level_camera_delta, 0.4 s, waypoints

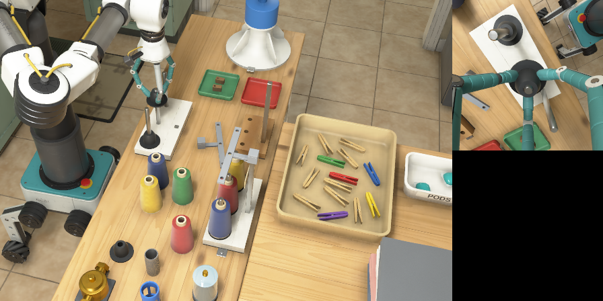R -157 1079 1153, -2 100 2, -28 -2 96, 29, tips 0 -20 198, 18 10 199, -18 11 199. Base. Camera 1214, 2 75 66, 100 -3 0

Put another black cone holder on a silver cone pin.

R499577500500500500485t500510497i483491494m517492495 B500500500
